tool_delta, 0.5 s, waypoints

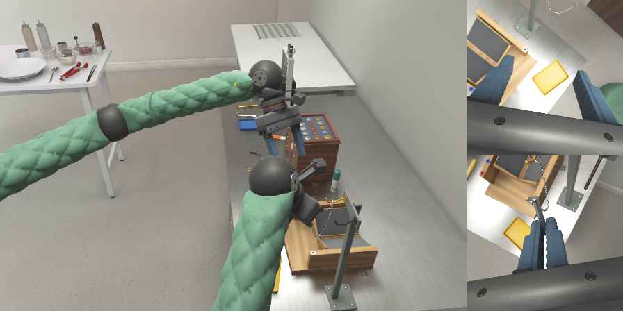R 154 615 600, 42 82 38, 67 0 -74, 4. L 136 585 782, 29 82 -50, -84 -3 -54, 70. Camera 981, -1 60 80, 100 1 0

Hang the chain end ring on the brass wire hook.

R432496609499507502496 L493502492504500499500
